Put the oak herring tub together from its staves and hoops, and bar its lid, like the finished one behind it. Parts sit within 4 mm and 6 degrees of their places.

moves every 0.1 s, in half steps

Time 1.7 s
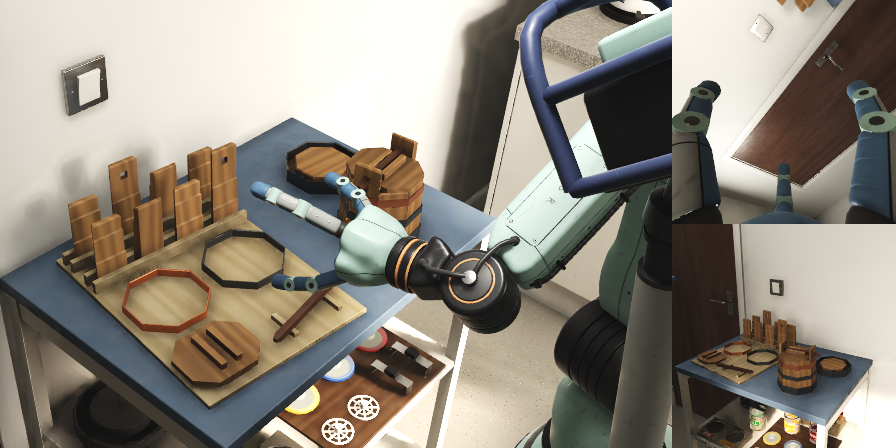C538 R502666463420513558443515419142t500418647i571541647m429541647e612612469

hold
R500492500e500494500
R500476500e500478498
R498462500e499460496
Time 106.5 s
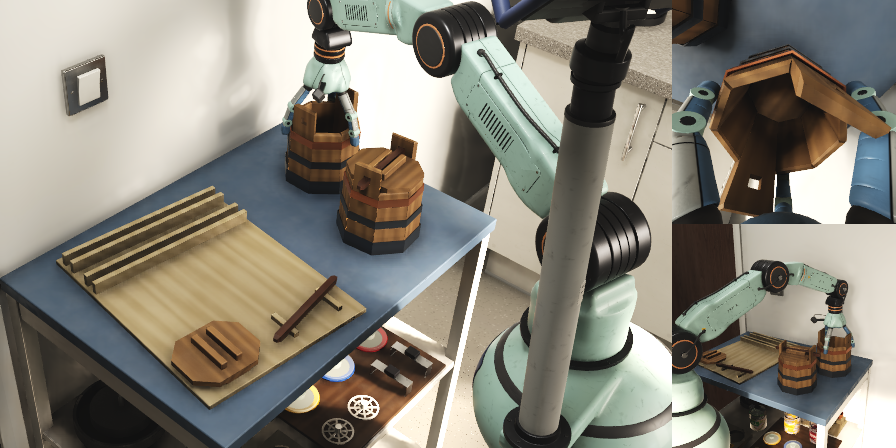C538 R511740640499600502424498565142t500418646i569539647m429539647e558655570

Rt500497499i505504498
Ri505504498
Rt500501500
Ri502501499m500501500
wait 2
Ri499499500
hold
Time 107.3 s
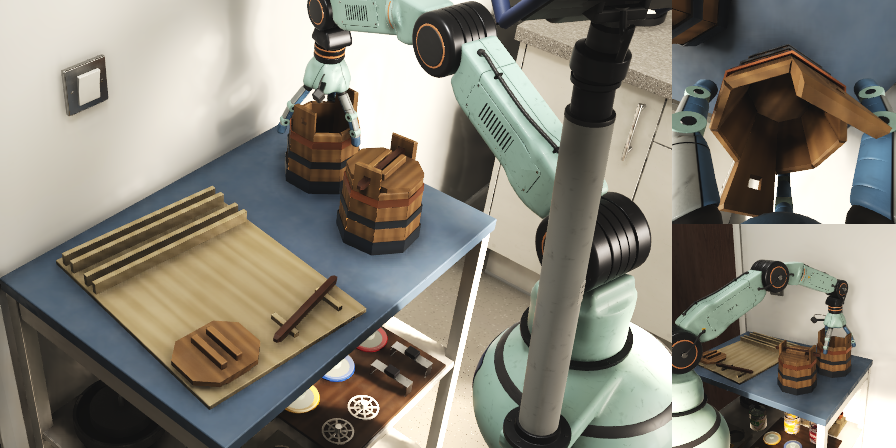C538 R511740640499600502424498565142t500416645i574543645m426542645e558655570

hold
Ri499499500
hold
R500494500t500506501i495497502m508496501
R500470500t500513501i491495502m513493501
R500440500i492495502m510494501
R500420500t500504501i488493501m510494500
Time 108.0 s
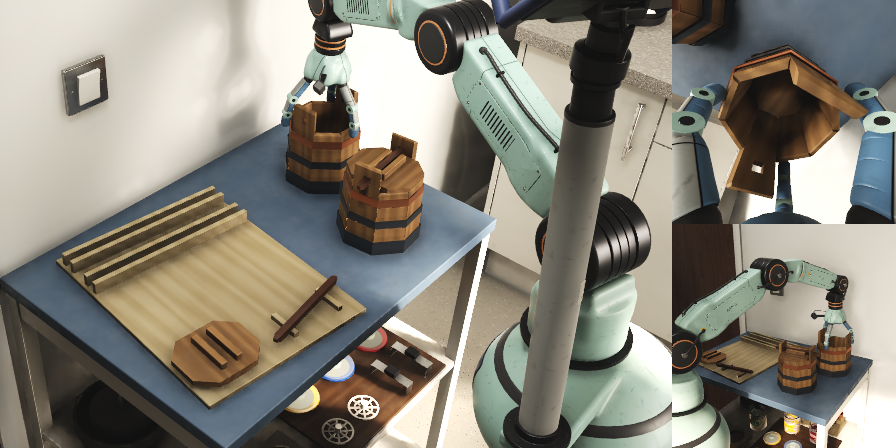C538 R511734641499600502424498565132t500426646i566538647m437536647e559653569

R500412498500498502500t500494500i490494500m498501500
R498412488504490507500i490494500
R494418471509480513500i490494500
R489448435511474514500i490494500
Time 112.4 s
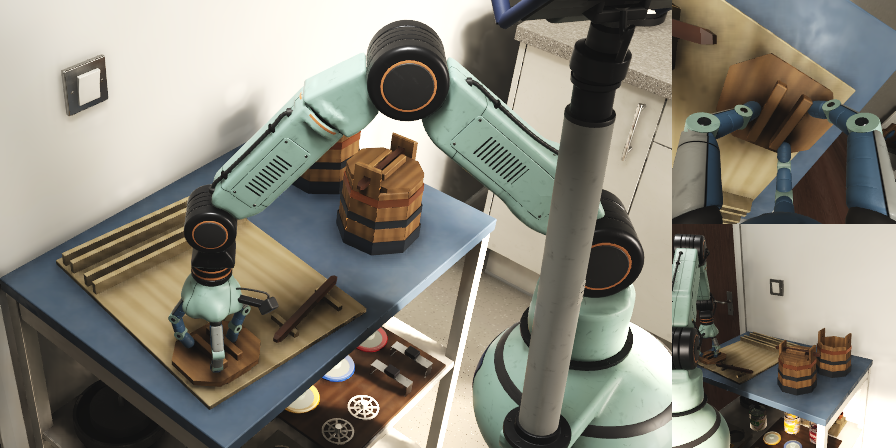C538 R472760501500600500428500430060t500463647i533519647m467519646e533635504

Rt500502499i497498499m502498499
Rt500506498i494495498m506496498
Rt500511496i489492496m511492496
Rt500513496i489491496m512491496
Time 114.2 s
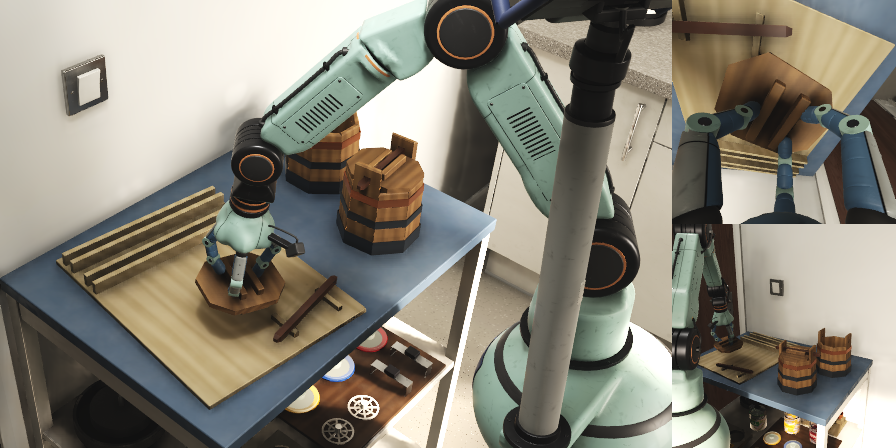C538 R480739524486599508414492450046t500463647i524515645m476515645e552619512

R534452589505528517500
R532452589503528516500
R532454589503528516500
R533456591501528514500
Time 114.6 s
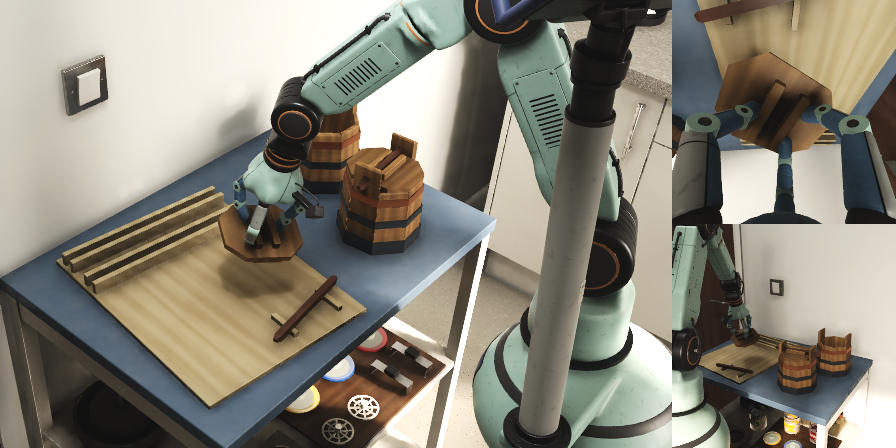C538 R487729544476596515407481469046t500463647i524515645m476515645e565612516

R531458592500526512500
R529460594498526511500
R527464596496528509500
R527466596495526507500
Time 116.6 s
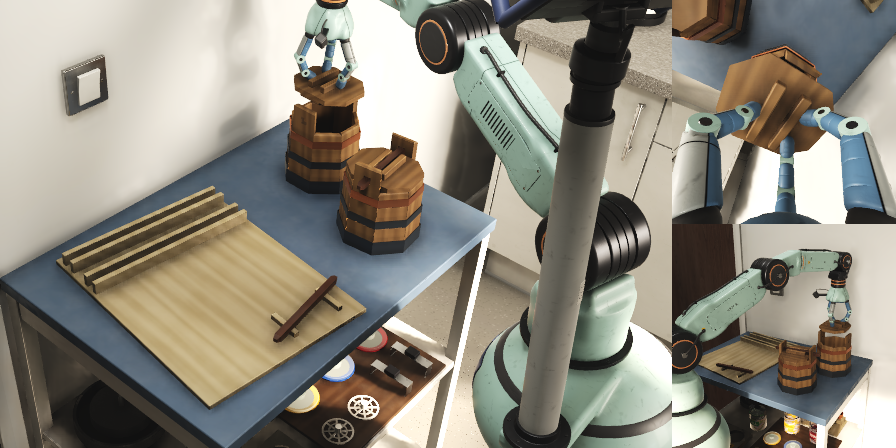C538 R510714642500600500424500565043t500464647i520516644m480516644e559654570

Ri497490498m503490498
R498498500
hold
hold
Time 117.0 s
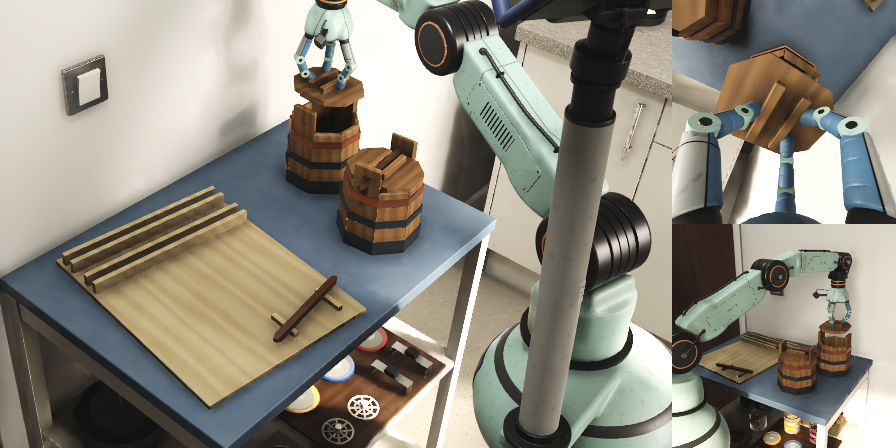C538 R510714642500600500424500565043t500464647i520516645m480516644e559654570

R498510500500500498500
R496524501i498489497m502490497
R496528501500500498500
R500524500
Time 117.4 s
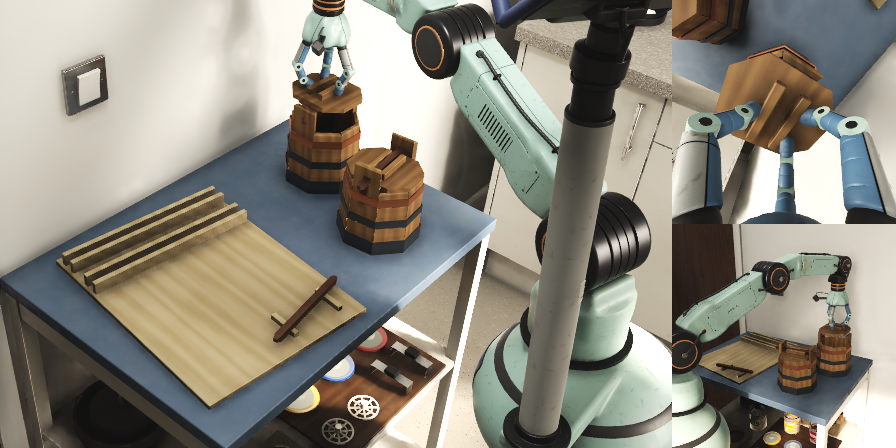C538 R510717642501600500424501565043t500463647i520516645m480516644e558656570

R500528500i495493497m505493498
R500534500
R500536500
R500536500
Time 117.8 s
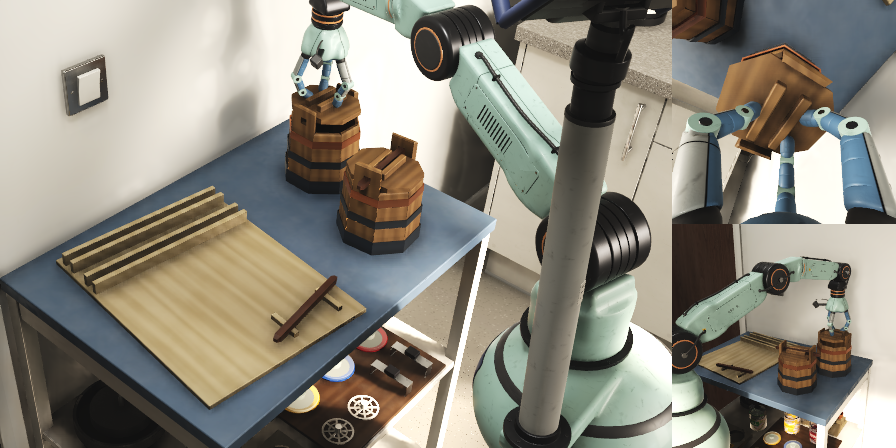C538 R510725642501600500424501565043t500464647i520517644m480517644e558657570

R500530500
R500522500
R500510500
R500502500
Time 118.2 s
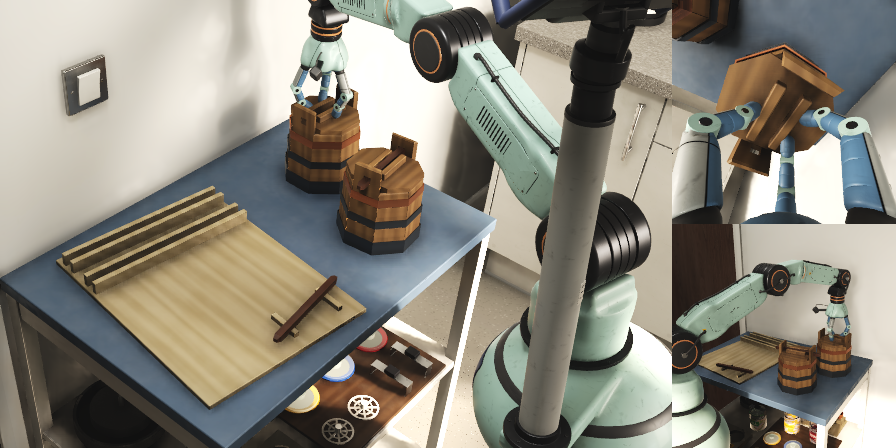C538 R510730642501600500424501565042t500464647i520517644m480517644e557658571

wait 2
R500500500t500508498i498496499m502496499
Rt500499500i499500500m501500500
Rt500498500i502501500m498501500
Rt500496500i504502500m496502500
Rt500492500i513505501m487505501
Ri515504502m486504502
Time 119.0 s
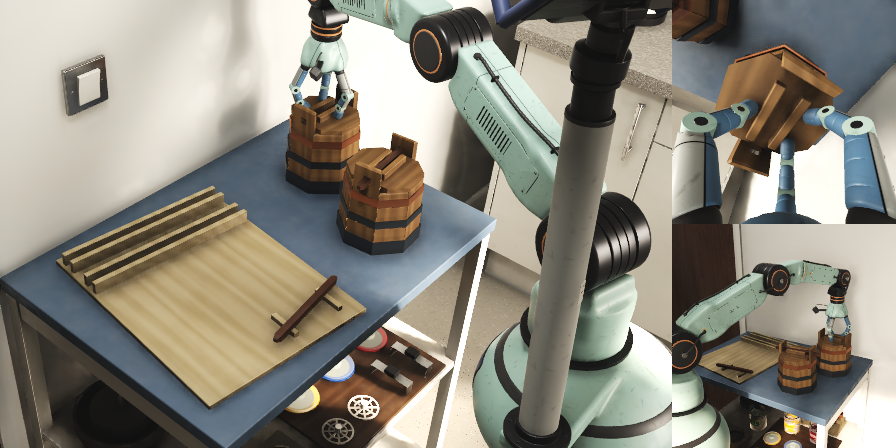C538 R510730642501600500424501565056t500457647i526520645m474520645e557658571

Rt500498500i512502502
Rt500502500m493500501
hold
Ri502500500
hold
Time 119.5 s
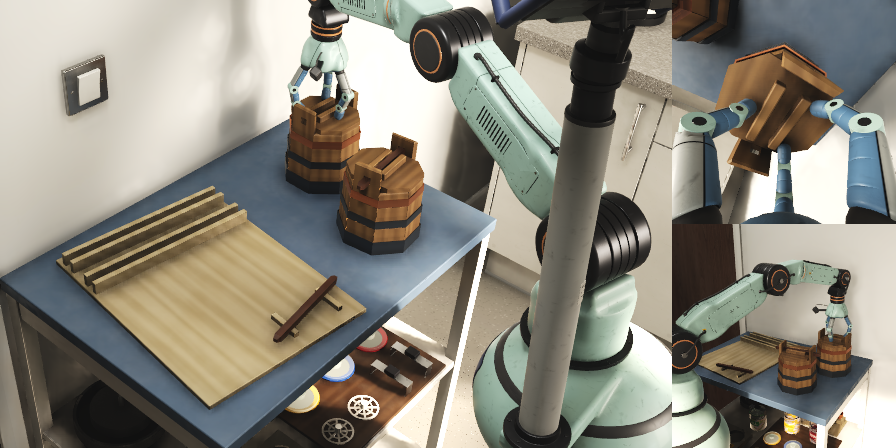C538 R510730642501600500424501565067t500457647i535521646m465521646e557658571

hold
R500470500t500513499i490494500m510494500
R502438498
R501420485505494507500t500513499i490494500m510494500
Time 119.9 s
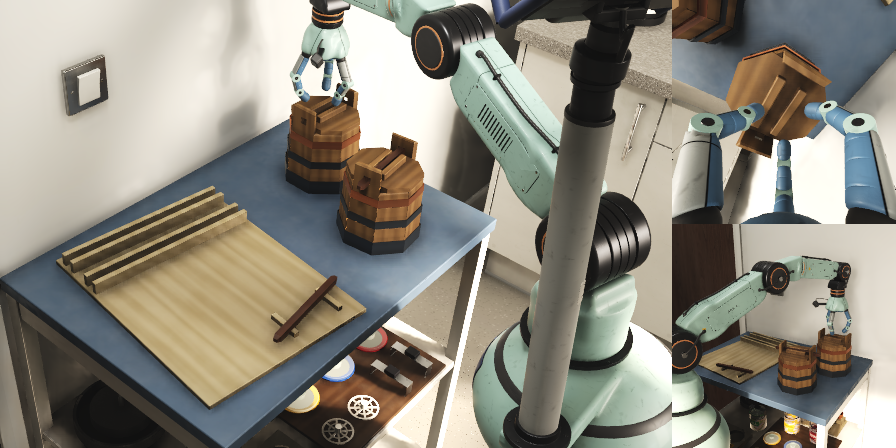C538 R510722642500600500423500564048t500468646i528517646m472516647e558656570

R500422469509488513500t500501500i499499500m501499500
R498446439511490514500t500504499i495497498m505497498
R499484413511494514500t500504500i496498500m504498500
R500500396511496516500t500504500i497498500m504498500
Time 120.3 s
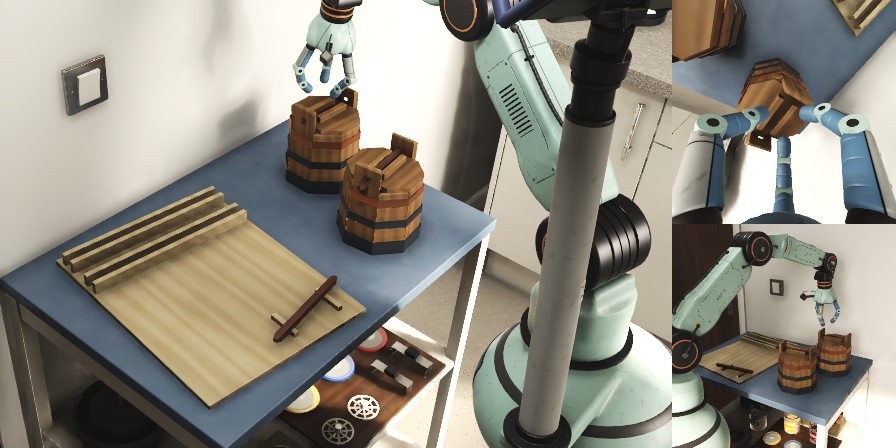C538 R509713627489599509420486558038t500473646i524514646m477514646e564633556

R500506388511498516500t500503501i498499501m502499501
R500510388511500512500t500502499i497498499m503498499
R498512388509500513500t500501500i499499500m501499500
R498514386508500511500t500503499i496498499m504498499
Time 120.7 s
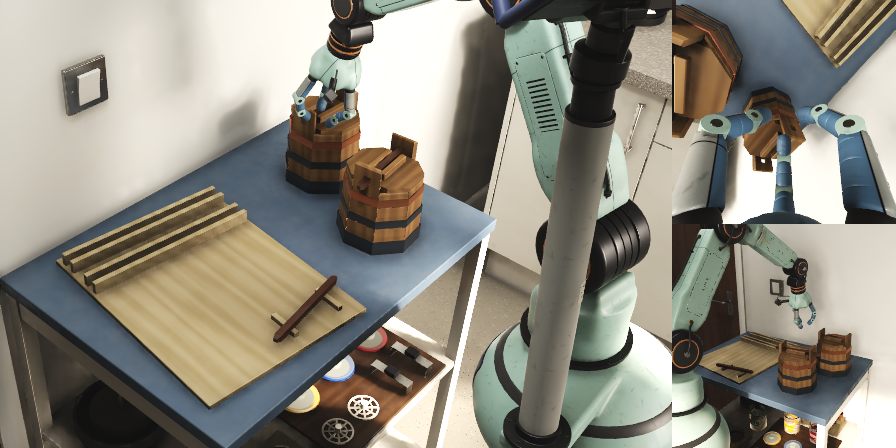C538 R509714606479596517422473556033t500476646i522513646m479512646e572615537

R498516386508500509500t500499501i500500501m500500501
R496518389505498507500t500502499i496498499m504498499
R493520391505498503500t500499501i501501501m498501501
R491524394504500499500
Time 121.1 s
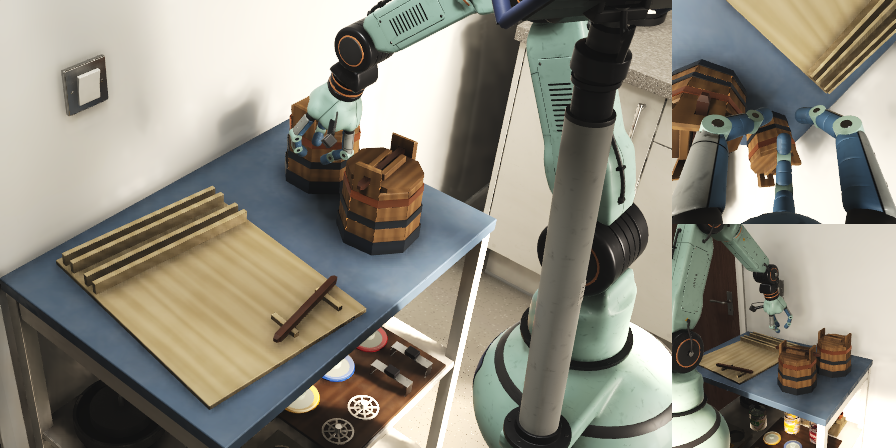C538 R508719579474594523423466554030t500476646i520512646m480511646e578608523

R489526392501500496500i502501501
R489528394501500494500t500499500
R487532394500502492500
R485536393498502488500
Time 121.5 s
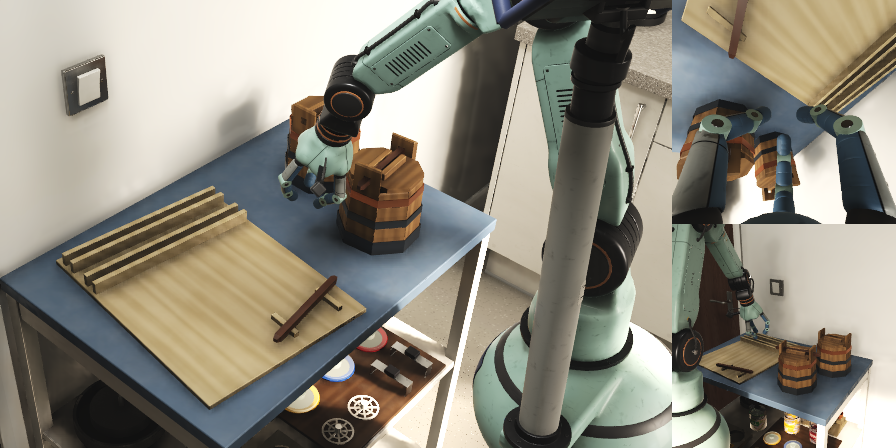C538 R505725556480595525422469554034t500475646i521512647m478513647e577607516

R484538397497502484500
R482540400496502482500
R482540398494502481500
R482542398494502481500
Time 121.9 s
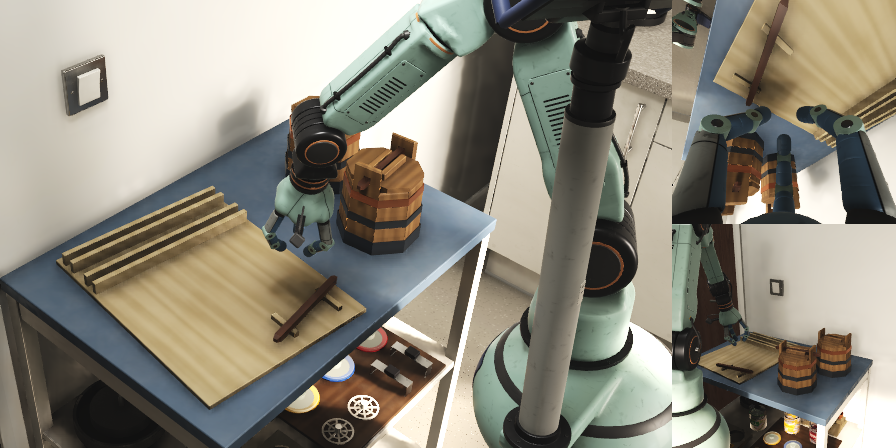C538 R502734533493597523419481556034t500475646i521512647m478513647e568610512

R482544400494500481500
R485558413493496477500
R487572433493492475500
R491576463494492481500
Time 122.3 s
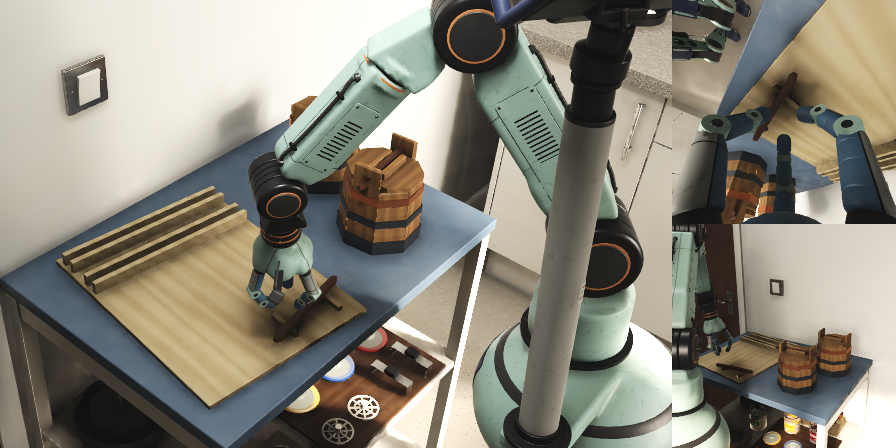C538 R500745517508598520416496554034t500475646i521512647m478513647e552618507

R497568486496494491500
R502544498
R502514502500500500500
R500500502
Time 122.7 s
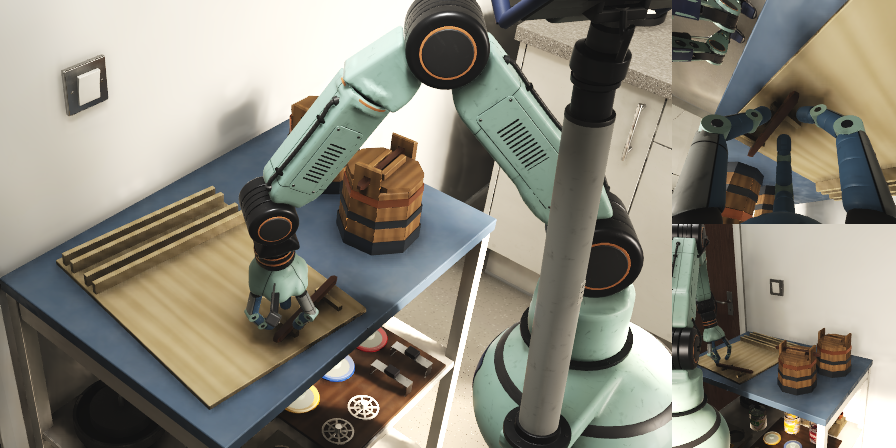C538 R500755516512597519414500552034t500475646i521512647m478513647e544624506

hold
R500502500
R498512500
R496526501
R496534501500498500500
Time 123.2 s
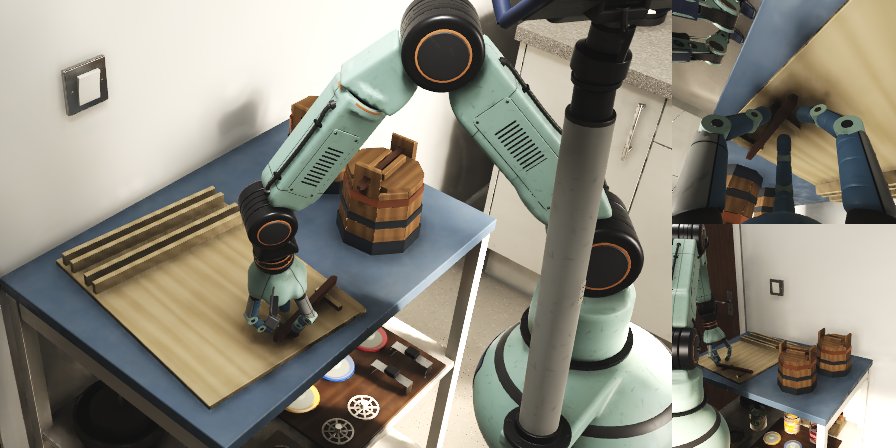C538 R499756516512597519414500552034t500475646i521512647m478513647e542626506

R498532500
R500522500
hold
hold
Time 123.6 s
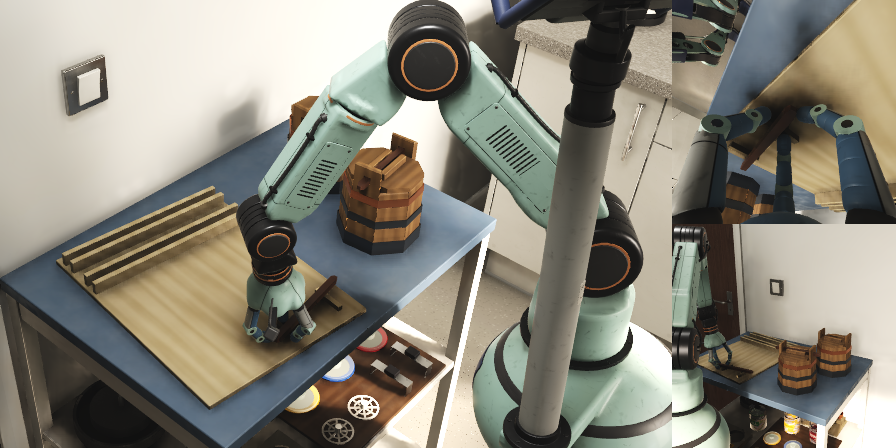C538 R499762516511597519414500551034t500475646i521512647m478513647e539629506

hold
Rt500509500i492495500m508495500
Rt500512500i490494500m511494500
Rt500512500i489494500m511494500
Rt500502499i496498498m504498498
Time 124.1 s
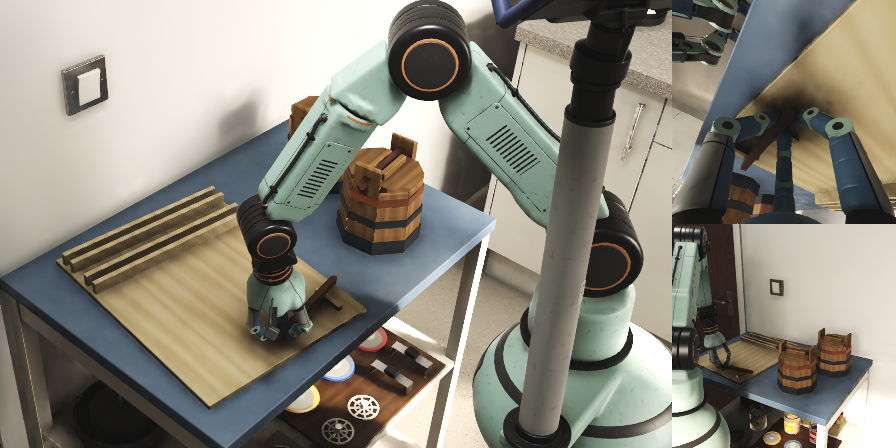C538 R499762516511597519414500551016t500484647i514509647m486509647e540629506

Rt500505496i493495495m507495495
Rt500510494i489491492m510492492
Rt500512494m510492493
Rt500512494i493492495m507492495
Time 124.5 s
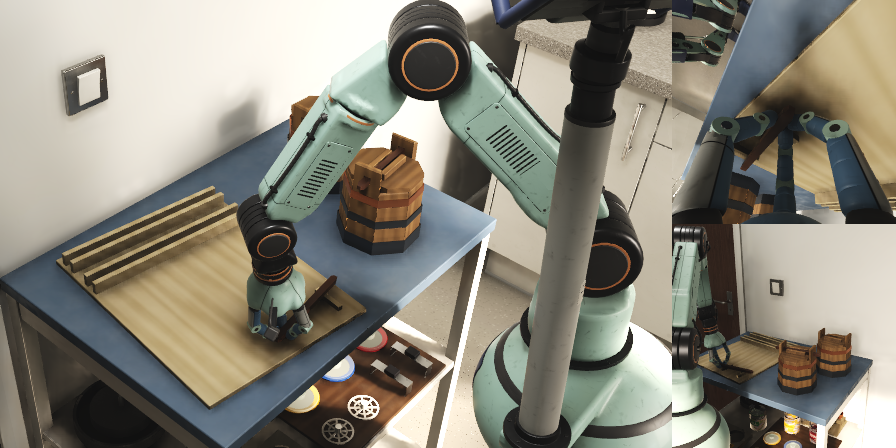C538 R499762516511597519414500551008t500484646i507507643m493507643e540629506

Rt500513494i497492497m503493497
Rm503492498
hold
R500490500t500512494i498491497m502491497
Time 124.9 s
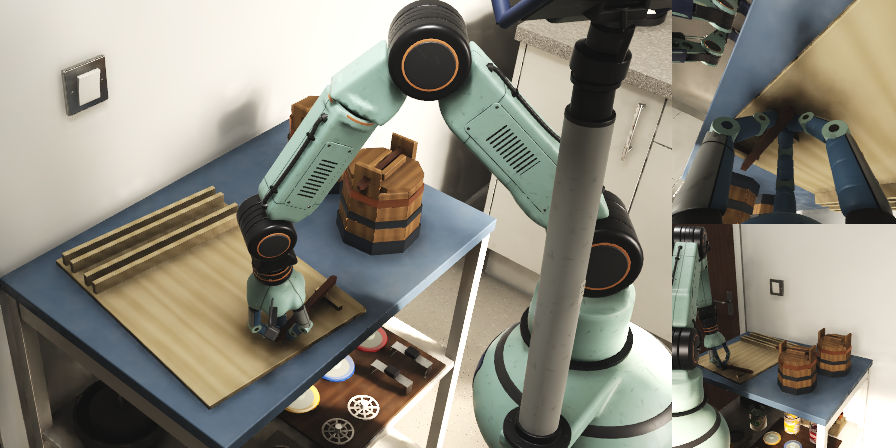C538 R499762516511597519414500551008t500484646i507507644m493507644e540629506

R499462504
R494442520499502504500
R484438552498502513500i499491497m501491497
R475444578500502520500
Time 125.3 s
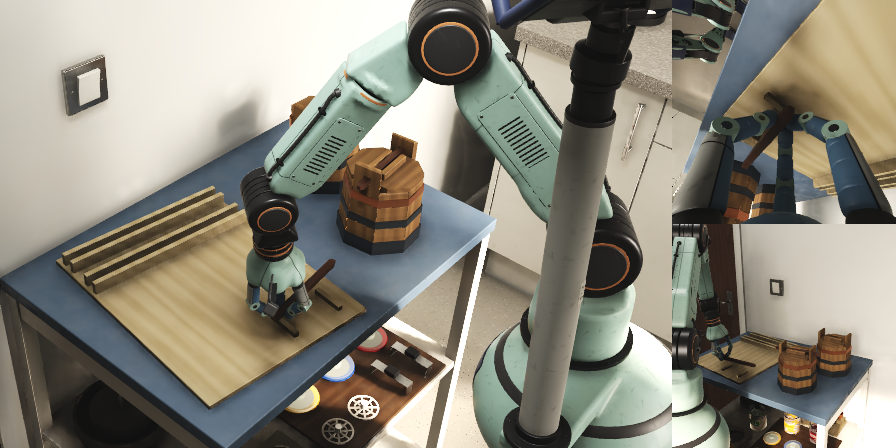C538 R498753519509598518414498552008t500483646i507506644m493506644e547623509

R471450587500504522500
R469452590500504520500t500513494i500491498m500491498
R469454590499504516500
R466458593500504510500
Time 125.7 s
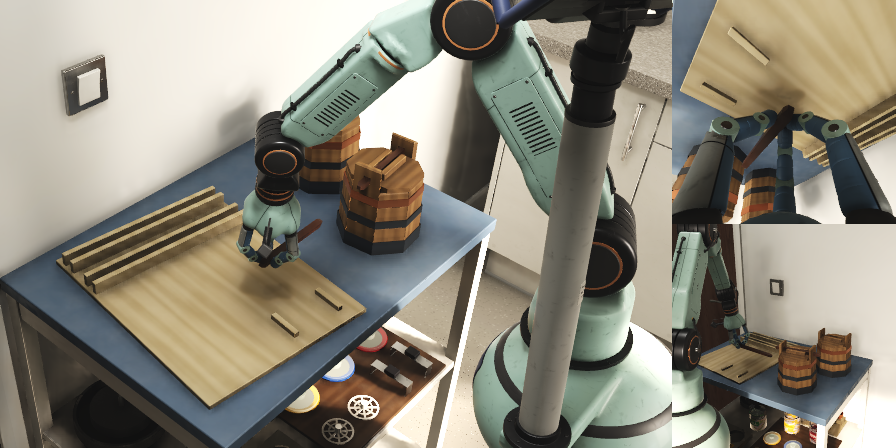C538 R490741540493598517418484554008t500483646i508506644m492506644e554618516

R464464593501506504500t500514493i501490498m499491498
R460470596500506498500
R456474596498506490500
R454480597499508484500t500512494i492494494m508494494
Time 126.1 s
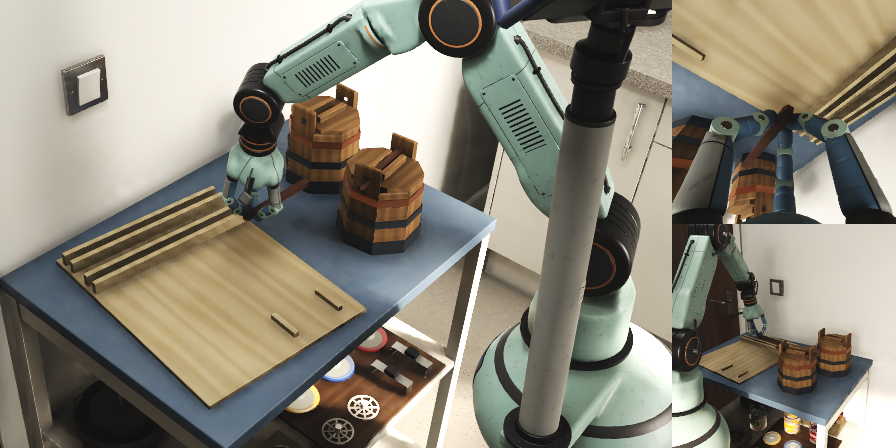C538 R482735558494598517420485558008t500483646i508505644m492506644e550623525

R454486595500508478500
R453490593501508473500
R454492587501508473500
R461494581501506475500
